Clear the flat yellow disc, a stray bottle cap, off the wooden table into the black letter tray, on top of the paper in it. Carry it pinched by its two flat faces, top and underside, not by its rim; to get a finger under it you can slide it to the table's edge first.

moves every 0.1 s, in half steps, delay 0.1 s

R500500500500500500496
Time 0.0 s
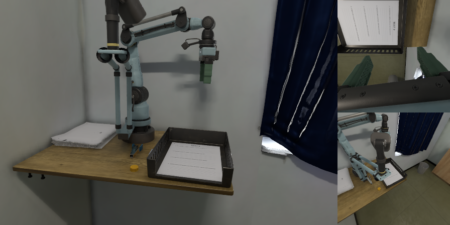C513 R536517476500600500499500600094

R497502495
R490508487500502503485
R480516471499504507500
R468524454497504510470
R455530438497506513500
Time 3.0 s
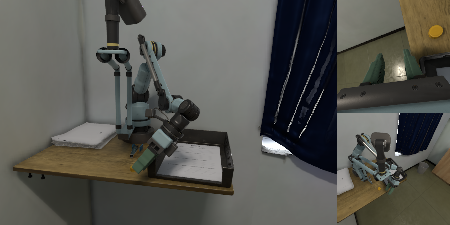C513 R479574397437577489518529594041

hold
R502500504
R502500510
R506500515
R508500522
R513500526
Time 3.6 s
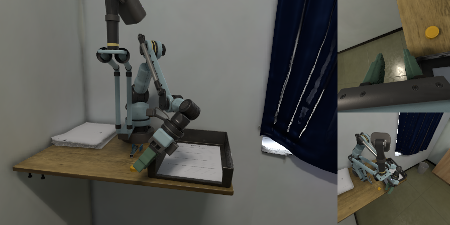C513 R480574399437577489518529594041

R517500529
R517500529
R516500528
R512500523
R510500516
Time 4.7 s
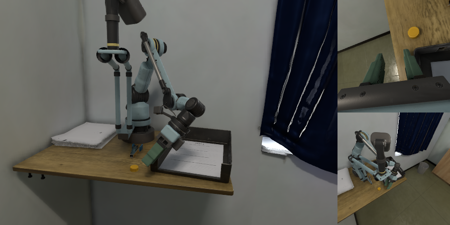C513 R485574408437577489518529594041

R488462493513494497500
R483450496518492497522
R477446512524490496500
R474452533527488496500
R473472555527488496500
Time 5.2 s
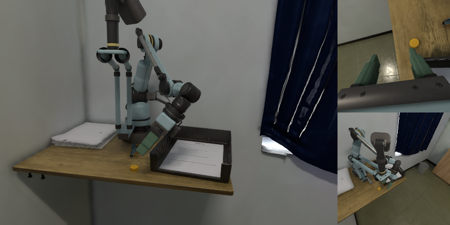C513 R481563408440580497512513598063

R476494571527488496500
R484514574523490498500
R492526571518492497500
R499532558515494497500
R502530545513496497500
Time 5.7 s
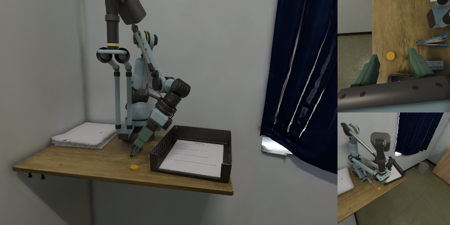C513 R476564426442581508503493600063

R502522530507498498500
R502514520504498498500
R501508508
hold
hold
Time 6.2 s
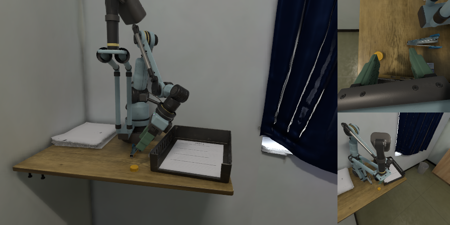C513 R476568432443582510501488599063

hold
R493512502
R483528505502502501500
R473544504
R469552506
R478546505
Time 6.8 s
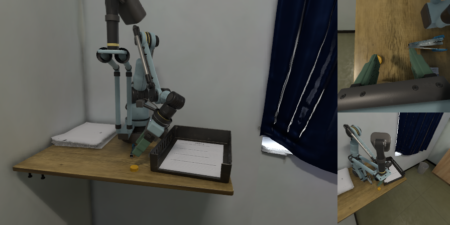C513 R472575433443581512502487599063

R487536503
R496524502
R500514500
R501506493502498501500
R500504484504494501500
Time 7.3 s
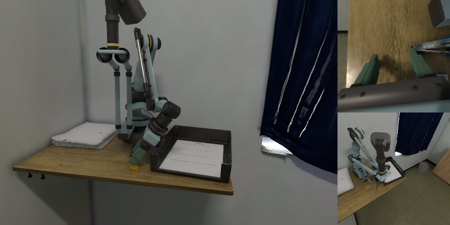C513 R470582433442581511502487599063

R499502473509488505500
R499502463513484506500
R504500457513482506500
R508500455513482506500
R512500456515482507500
